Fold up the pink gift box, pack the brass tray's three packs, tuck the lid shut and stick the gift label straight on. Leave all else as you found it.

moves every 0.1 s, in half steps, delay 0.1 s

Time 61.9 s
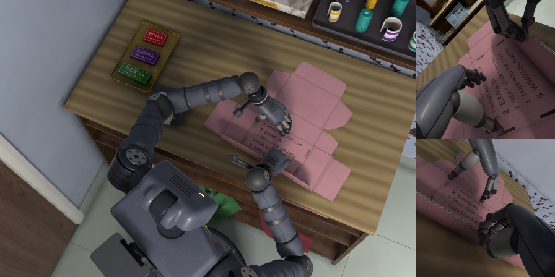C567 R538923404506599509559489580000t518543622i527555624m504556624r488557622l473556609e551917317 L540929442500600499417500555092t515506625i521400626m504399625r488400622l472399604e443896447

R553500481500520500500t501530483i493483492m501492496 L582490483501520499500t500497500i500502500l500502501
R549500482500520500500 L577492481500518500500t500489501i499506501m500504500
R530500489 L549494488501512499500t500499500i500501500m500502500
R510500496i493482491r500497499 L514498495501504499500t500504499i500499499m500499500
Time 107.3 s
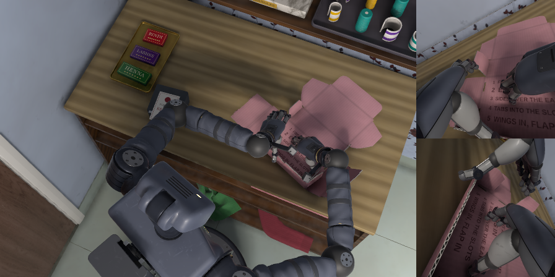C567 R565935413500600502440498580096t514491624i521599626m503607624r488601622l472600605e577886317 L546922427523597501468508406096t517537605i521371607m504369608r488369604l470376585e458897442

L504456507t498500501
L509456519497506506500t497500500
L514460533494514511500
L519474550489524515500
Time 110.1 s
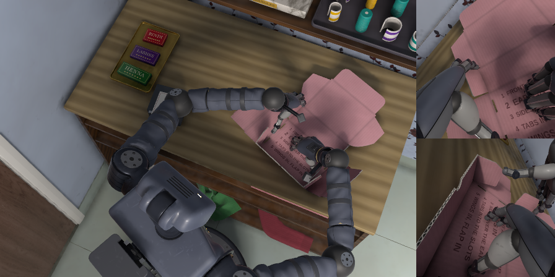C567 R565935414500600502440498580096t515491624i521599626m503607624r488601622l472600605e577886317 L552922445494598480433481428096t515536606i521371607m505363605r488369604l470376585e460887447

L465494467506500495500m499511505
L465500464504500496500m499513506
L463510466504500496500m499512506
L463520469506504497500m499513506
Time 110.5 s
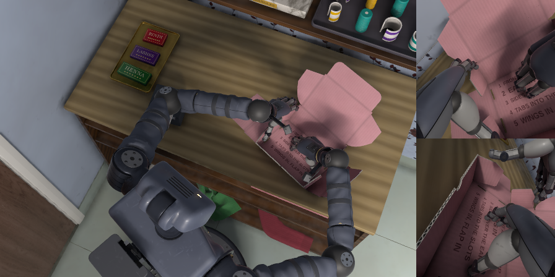C567 R565935413500600502440498580096t515491624i521599626m503607624r488601622l472600605e577886317 L544919438501599488432492427096t515536606i521371607m505365605r488369604l469376585e451888449

L467528473507502496500
L490534477510484491500m499511506
L516534482511464485500m499510506
L530526486503460486500
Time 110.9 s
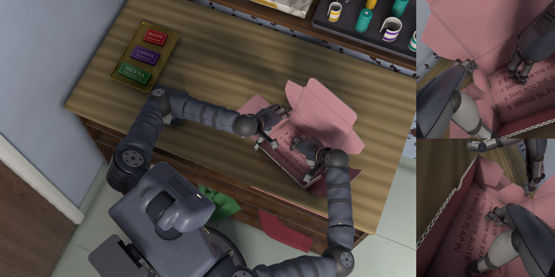C567 R565935413500600502440498580096t515491624i521599626m503607624r488601622l472600605e577886317 L538921432509600497434504425096t515536606i521371607m504370607r488369604l469376585e446892449

L530520489496462490500
L530516494490462492500
L530516497490466492500m498506503e538516473
L521518500493478495500m498505503e523508484
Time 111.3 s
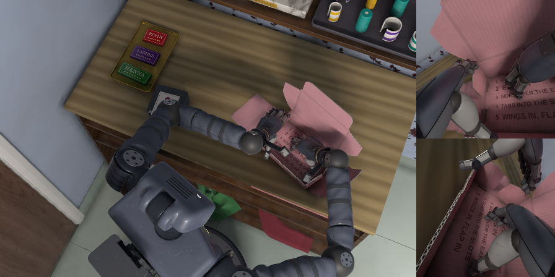C567 R565935413500600502440498580096t514491624i521599626m503607624r488601622l472600605e577886317 L543922429521598502459511410096t513536606i521371607m504373609r488369604l469376585e454898442

L513518502t504500500m498504502
Lm498503502
Lt505500500
Lm499503503
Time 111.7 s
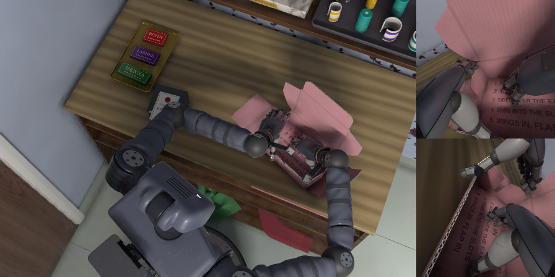C567 R565935413500600502440498580096t514491624i521599626m503607624r488601622l472600605e577886317 L545922429524597502467510406096t513537606i521371607m504372609r488369604l469376585e457899441

Lt505500501m499503502
hold
Lt505499501
Lm498504502
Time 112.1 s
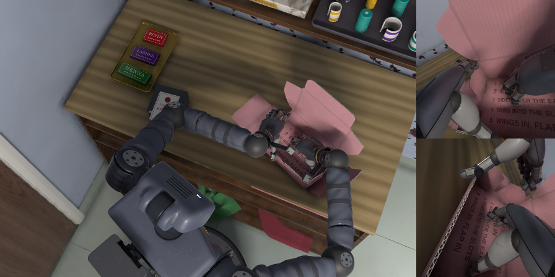C567 R565935413500600502440498580096t514491624i521599626m503607624r488601622l472600605e577886317 L545922428524597502467510406096t514537606i521371607m504370609r488369604l469376585e457899441

L507518502497496503500
L507520499497490503500
R505538493 L509520498496486504500
R505512493t501511502i500498501m501494501r500501500l500501500
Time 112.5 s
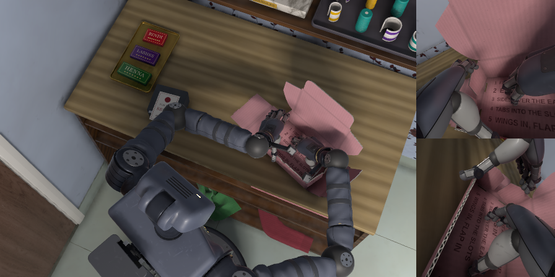C567 R565935413500600502440498580096t514492624i521599626m502607624r488601622l472600605e577886317 L545922428524597502470509405096t516537606i521371607m504369608r488369604l469376585e457899440

R506482492t501502501i500501500m502497501
R505450493t501503501i501500500m501497501e515468492 Lt503499501
R505424493500498500500t501509501i500494500m501497500r500497500l500499501
R505422490t501524501i500487501m500493500 Lm499507504
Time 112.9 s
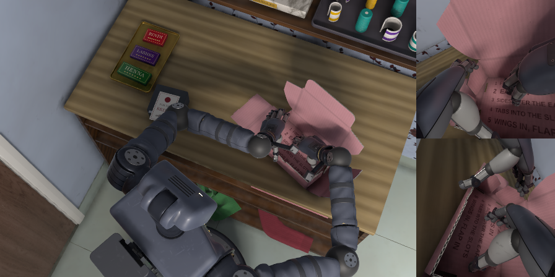C567 R566927412500600500440500580089t515497626i521598626m504604625r488601622l473599605e579882316 L546923428523597502472509404096t516537606i521371607m504368607r488369604l469376585e459900440

R509430486t500498498i500498499m500495500r500496500l500497501 Lt502499501
R518438478499498501500t500492498i500503499m500495500r500496500 Lm499508505
R531444469t500492499i500502499r500494500l500496502 Lt501499501
R546452455500498500500t500496499i500500499m500499500r500499500
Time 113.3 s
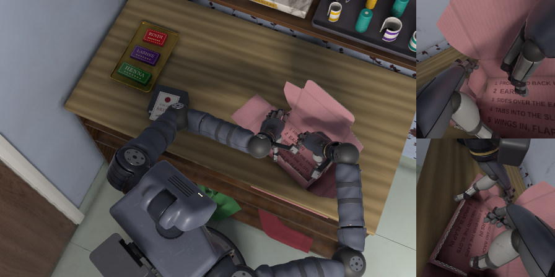C567 R568912407500600500439500579078t515502625i521593626m504597625r488596622l473596606e582875313 L546922428523597502473509404096t516537606i521371607m504368607r488369604l469376585e459899440

R558460448500498500500t500502499i500496500m500495500r500496500l500496502 Lm499508505
R562464443r500496500e512476454
R564468442501498501500t500504500i500495500m500495500l500496501e511478452 Lt501499500m499508505
R568478438503496503500t500504500i500497500m500495500r500496500l500497501e507488451 Lm499508505
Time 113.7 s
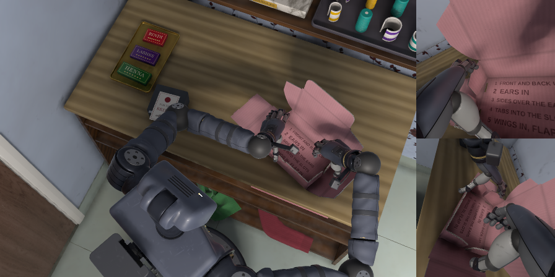C567 R580902396500600501438500578073t515503624i521589626m504592625r488591622l473592608e585871304 L546922428523597503473509404096t516536606i521371607m504369608r488369604l469376585e459899440

R572490434505498506500t500505500i500496500m500495500r500496500l500496501e502498449
R577500433508498509500m500495500r500496500e500502449
R578506431509498510500t500507500i500495500m500498500r500495500l500496500 Lm498508505
R578508434508498509500t500501500i500499500m500498500r500499500l500499500 Lt501498502
